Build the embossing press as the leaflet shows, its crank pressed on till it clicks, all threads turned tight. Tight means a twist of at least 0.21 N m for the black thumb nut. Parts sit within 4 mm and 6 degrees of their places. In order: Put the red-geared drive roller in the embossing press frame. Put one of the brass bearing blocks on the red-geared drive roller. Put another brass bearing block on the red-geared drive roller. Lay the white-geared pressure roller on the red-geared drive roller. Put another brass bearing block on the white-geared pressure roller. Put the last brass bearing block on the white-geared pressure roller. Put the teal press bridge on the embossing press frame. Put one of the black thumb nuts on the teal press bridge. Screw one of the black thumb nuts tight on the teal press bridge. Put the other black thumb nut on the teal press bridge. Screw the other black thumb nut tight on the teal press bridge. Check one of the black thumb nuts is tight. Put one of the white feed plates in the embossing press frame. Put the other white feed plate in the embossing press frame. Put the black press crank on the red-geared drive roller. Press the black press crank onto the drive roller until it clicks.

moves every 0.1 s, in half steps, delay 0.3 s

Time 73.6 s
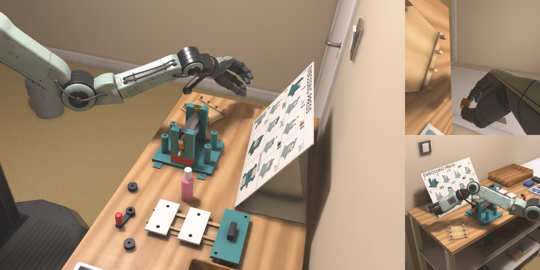C538 R543666533582557493508500600024t528539648i528575651m505588650r484589645e416650489

R438448406499510502500
R439454404500508500500
R438460402500508500500
R436464399499510502500
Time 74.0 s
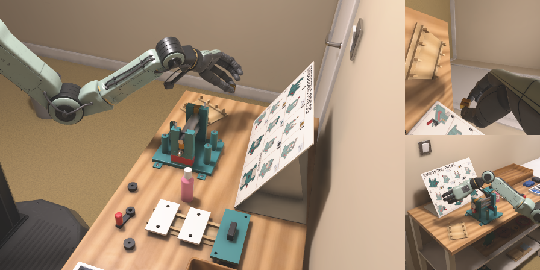C538 R530653514581557489514500599024t528539648i528575651m505588650r484589645e408657481

R435470398499510502500
R434478400499510502500
R435486398499510502500
R436496401500508500500
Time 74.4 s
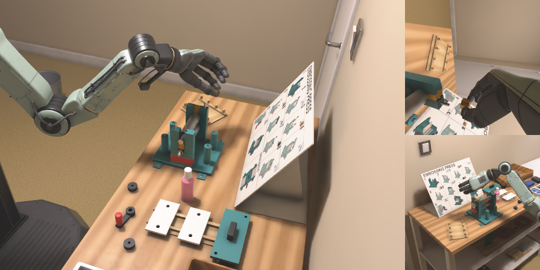C538 R515644492581557484520500598024t528539648i528575651m505588650r484589645e401662473

R441512410500508500500
R452526425499508502500
R468534447499506502500
R482538471
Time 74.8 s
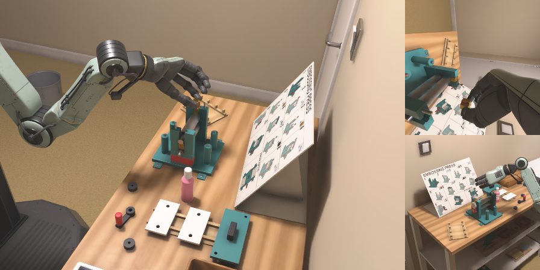C538 R501642470580557479526500597024t528539648i528575651m505588650r484589645e393666465

R492534488
R498524495
R500512500
R500504500
